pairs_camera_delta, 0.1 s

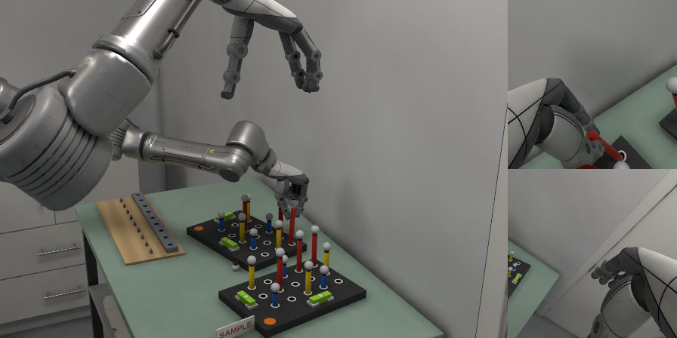R 17 -120 959, 0 93 36, 92 -14 37, 104, tips 9 -10 133, 25 112 135, 7 113 135, -11 113 131. L 97 108 1652, 5 93 37, -91 20 -37, 0, tips 17 -38 134, 17 -61 135, 7 -49 67, -11 -47 60. Base. Camera 792, 0 -93 -36

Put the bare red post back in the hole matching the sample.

R: position x=+1 y=+0 z=+1 | L: position x=+0 y=+1 z=+2 rotation rx=+0.0 ry=-0.1 rz=+0.1 grip=-1 thumb thumb_x=+0 thumb_y=-14 thumb_z=-4 index index_x=+2 index_y=+13 index_z=-5 middle middle_x=+0 middle_y=+0 middle_z=+0 ring ring_x=+0 ring_y=+0 ring_z=+0 | base forward=+0 left=+0 turn_left=+0.0
